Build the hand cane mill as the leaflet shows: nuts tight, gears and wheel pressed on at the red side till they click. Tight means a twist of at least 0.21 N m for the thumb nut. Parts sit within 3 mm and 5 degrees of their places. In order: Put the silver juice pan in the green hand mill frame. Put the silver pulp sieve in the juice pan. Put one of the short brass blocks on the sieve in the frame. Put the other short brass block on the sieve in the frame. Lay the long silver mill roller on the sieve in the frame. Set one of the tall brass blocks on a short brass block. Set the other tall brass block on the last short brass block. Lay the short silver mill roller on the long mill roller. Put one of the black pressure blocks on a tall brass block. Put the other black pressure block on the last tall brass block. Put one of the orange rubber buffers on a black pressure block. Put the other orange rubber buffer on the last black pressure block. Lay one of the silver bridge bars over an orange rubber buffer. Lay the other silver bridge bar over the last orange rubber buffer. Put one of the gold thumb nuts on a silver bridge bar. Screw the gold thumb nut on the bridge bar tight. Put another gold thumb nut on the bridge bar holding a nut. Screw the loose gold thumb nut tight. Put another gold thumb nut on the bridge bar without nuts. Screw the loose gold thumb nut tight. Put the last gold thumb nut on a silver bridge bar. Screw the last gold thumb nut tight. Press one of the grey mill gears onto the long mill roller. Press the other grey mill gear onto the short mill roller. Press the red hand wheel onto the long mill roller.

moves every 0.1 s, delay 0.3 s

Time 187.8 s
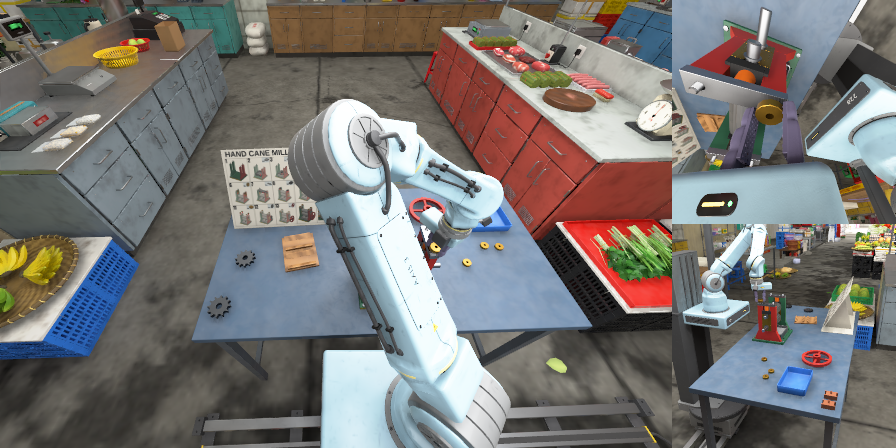C549 R567635342500600501554501416029e502543314 E500549

R502500500500491500500
R505498501500475499500
R507497503500459499500
R506499506500448500500
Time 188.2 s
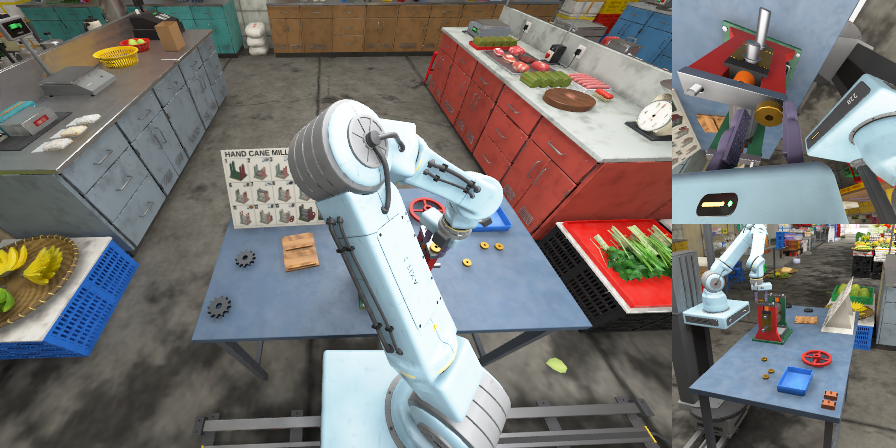C549 R567636342500600501553501415040e502544314 E500549

R504500509500443500500
R503500510500441500500
R500499509500442500500
R498499510500442500500
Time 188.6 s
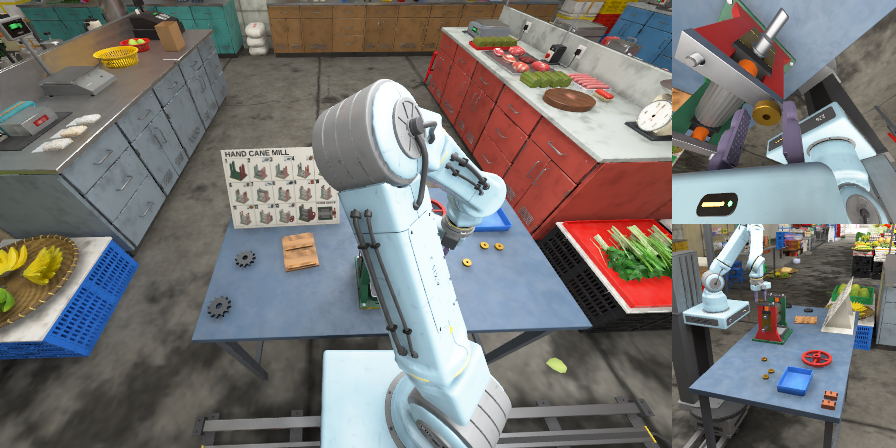C549 R569635343500600500590500456040e511536310 E500549

R495500509500442500500
R494500508500442500500
R493500506500442500500
R491500504500441500500
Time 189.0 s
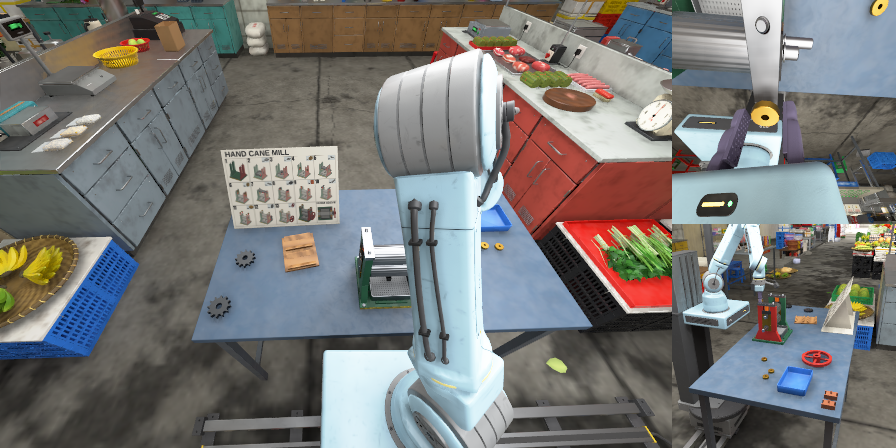C549 R569635347500600501591500541040e525529306 E500549

R490500502500442500500
R490500500499442500500
R491500497499441500500
R492500496500443500500
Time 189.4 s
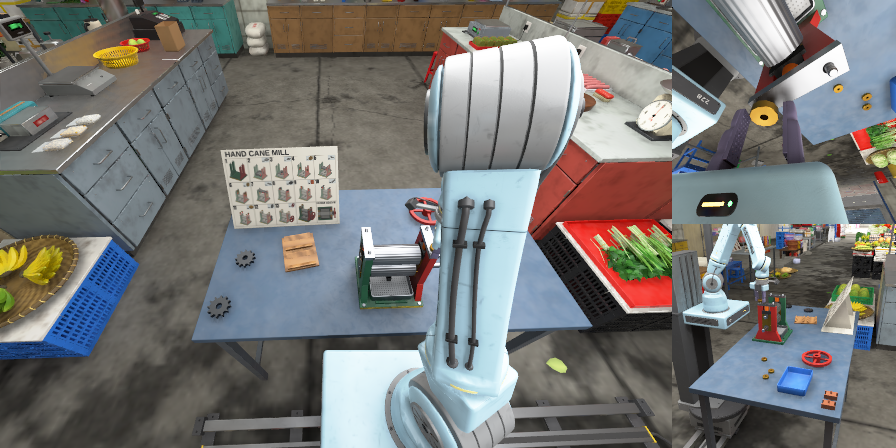C549 R566635350500600501526500597040e534526302 E500549

R493500494500442500500
R494500493500442500500
R495500492500442500500
R497500491500444500500
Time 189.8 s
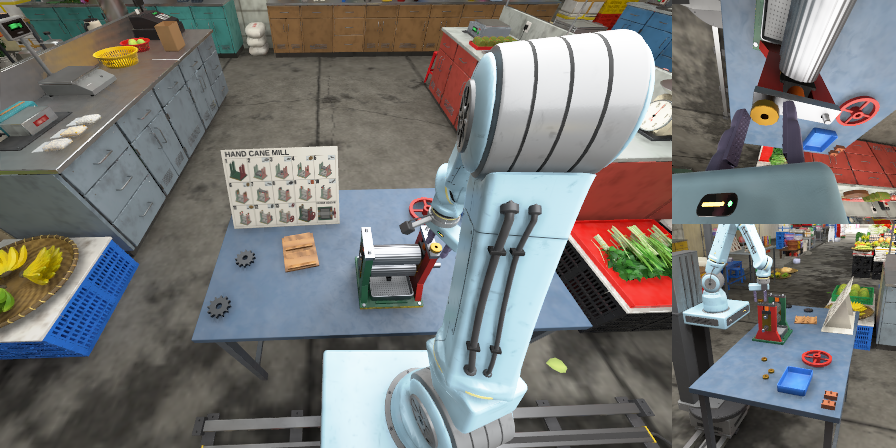C549 R562635349499600500442500582040e540524299 E500549

R500500491500445500500
R502500491500446500500
R503500491500446500500
R504500493500448500500
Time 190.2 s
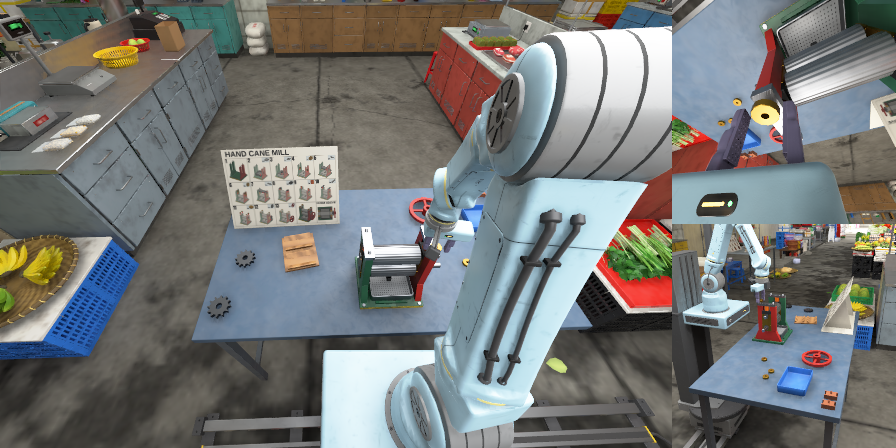C549 R560635346500600499400500510040e545522295 E500549

R506500494500449500500
R507500495500450500500
R507500496500450500500
R507500498500451500500
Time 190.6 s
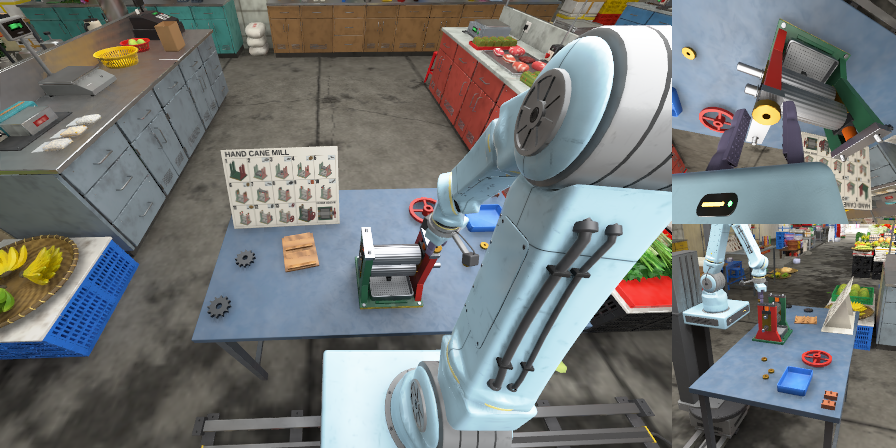C549 R561635342500600500424500435040e549521292 E500549

R507500499500456500500
R506500500500470500500
R503500500500486500500
hold
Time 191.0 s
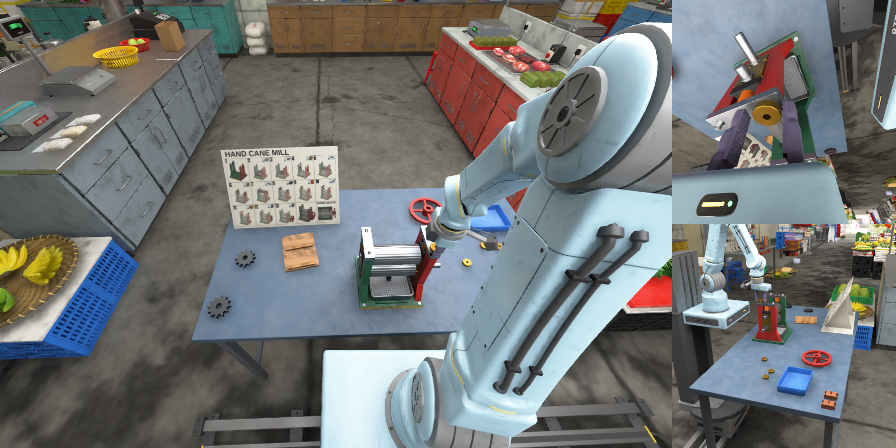C549 R564635340500600500489500401040e552521290 E500549

hold
hold
R499500502
R499499504500500500478
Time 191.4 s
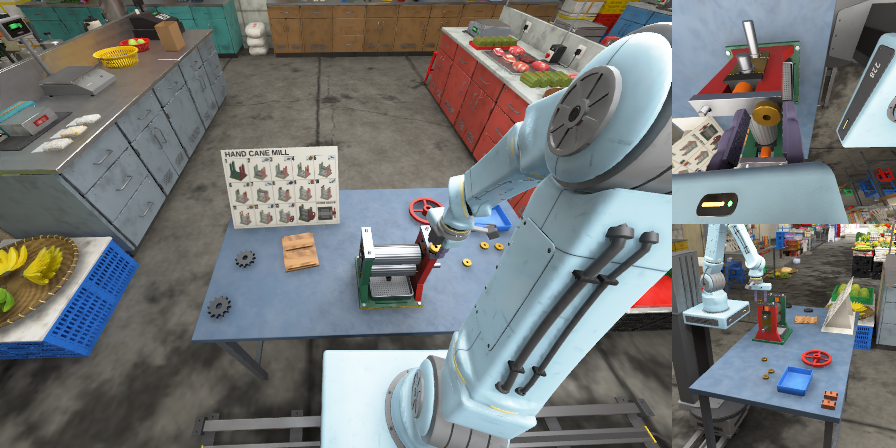C549 R566635340500600500517500401040e554521290 E500549

hold
hold
hold
hold
hold
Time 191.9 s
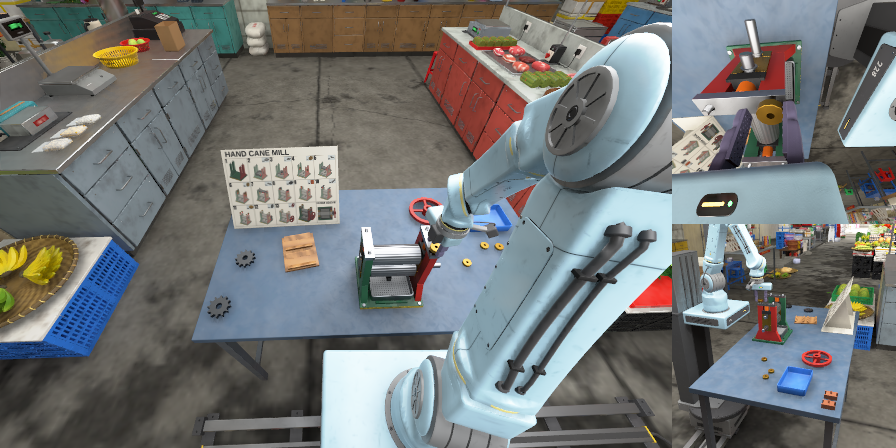C549 R565635341500600500517500401034e554521290 E500549

R499500500500503500500
R498500500500517500500
R496500500500532500500
R494500500500543500500
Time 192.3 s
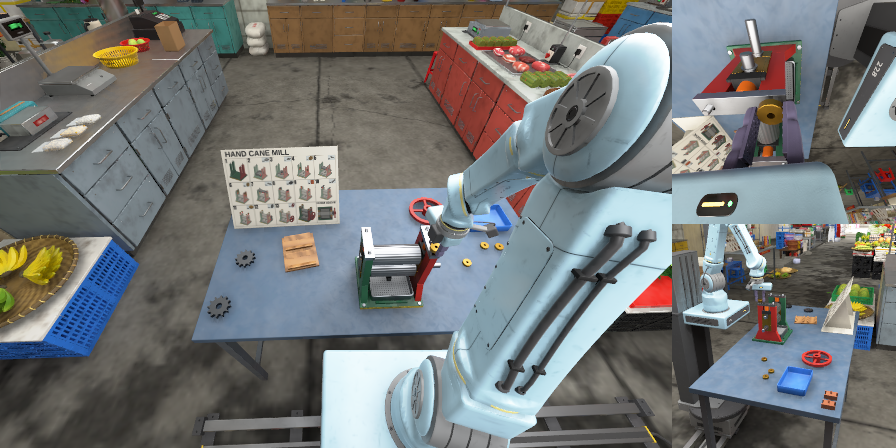C549 R565635341500600500517500401027e554521290 E500549

R494500501500549500500
R494500503500552500500e489501505
R494500504500552500500e488501505
R495500505500553500500
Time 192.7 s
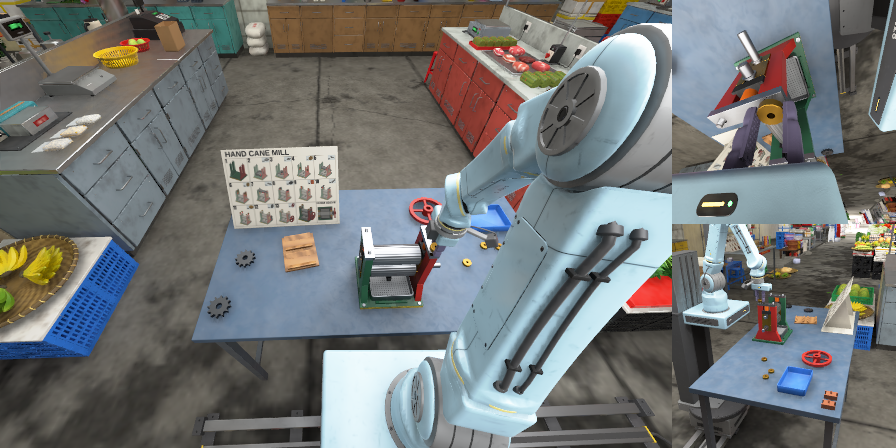C549 R564635342500600500475500403027e552521291 E500549

R496500506500554500500
R498500507500554500500
R499500507501555500500
R500500507501557500500
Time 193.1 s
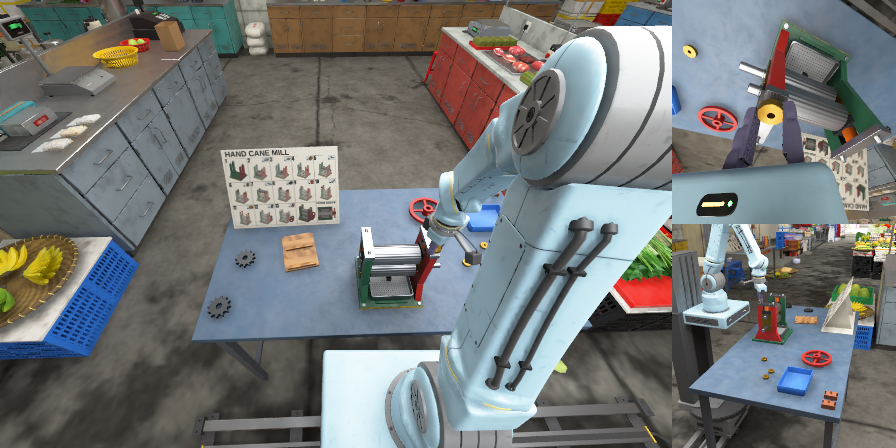C549 R562635343500600499414500449027e547521292 E500549

R502500507500557500500
R503500507500557500500
R505500506500557500500
R506500505500557500500e486504508
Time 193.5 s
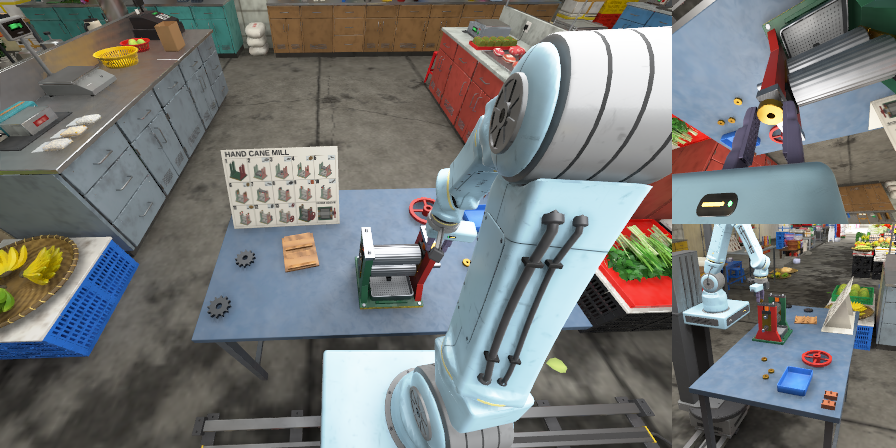C549 R561635346500600500404500528027e544522295 E500549

R506500503500556500500e485504508
R507500502500557500500
R507500500500557500500
R507500499500557500500
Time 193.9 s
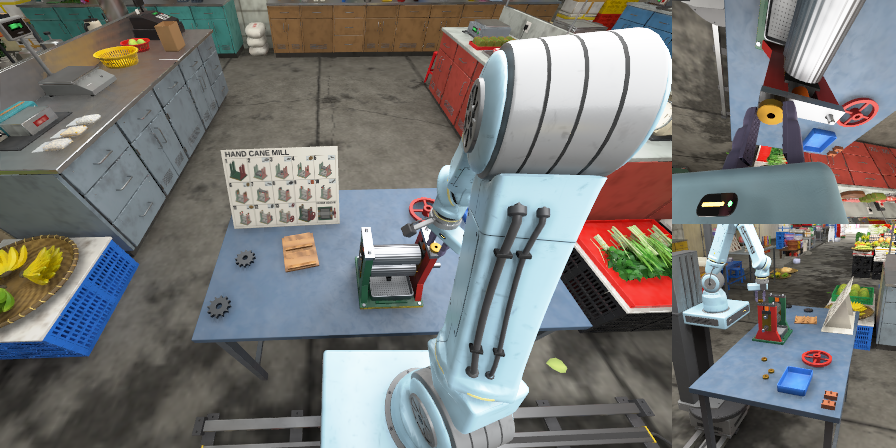C549 R563635348499600500459500591027e539524298 E500549

R507501497500556500500
R506501496500556500500
R505500495500557499500
R504500494500557499500
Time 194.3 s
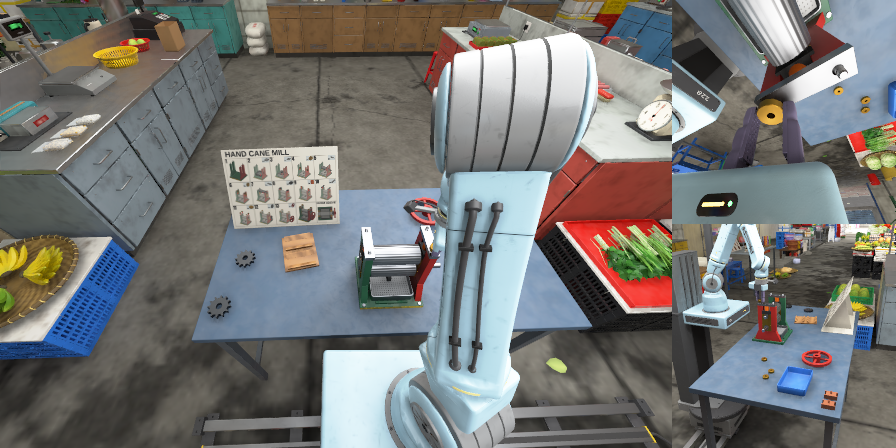C549 R566635348499600500542500591027e533526302 E500549

R502500493500556500500e471513510
R501500493500557500500
R499500493500556499500
R498500493500556499500
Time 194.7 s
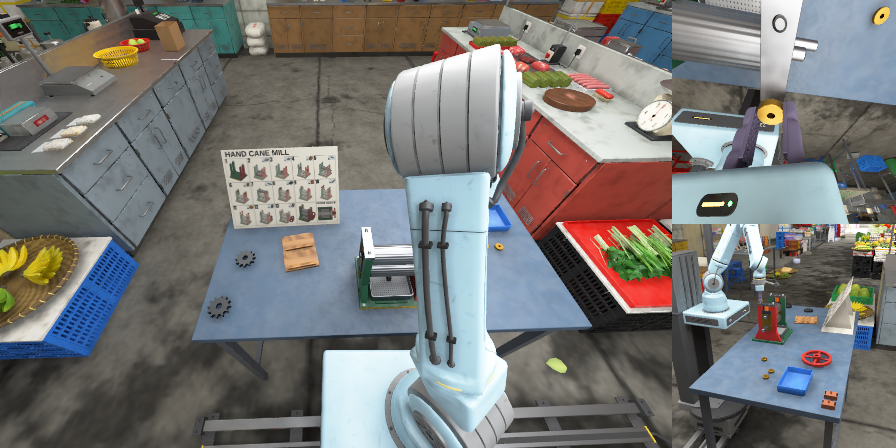C549 R568635346500600500596500528027e524529305 E500549

R497500493500557500500
R496500494500553500500
R495500496500546499500e471526513
R496500497500533499500
